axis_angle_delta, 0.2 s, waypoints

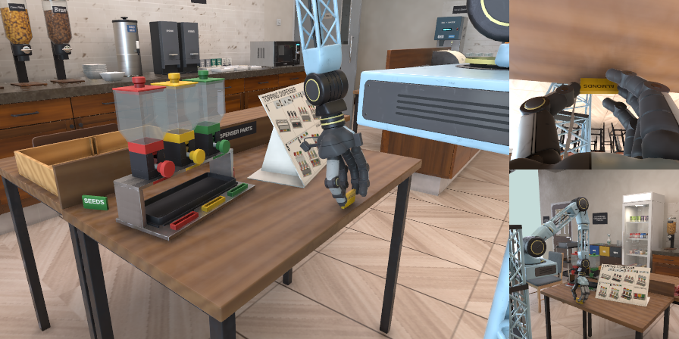R 386 -27 39, -25 -10 -96, 30 -95 2, 64, tips 0 -35 174, 30 28 176, 0 52 179, -30 28 176. Base. Camera -181 686 409, 76 -56 -33, -59 -80 -1

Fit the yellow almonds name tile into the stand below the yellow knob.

position: 0.1 0.1 0.8; rotation: 0.63 -0.31 0.71 0.7; gripper: 4.9; thumb: 0.0 0.6 0.0; index: 0.0 0.3 0.1; middle: 0.0 -2.1 -0.2; ring: 0.0 0.3 0.1
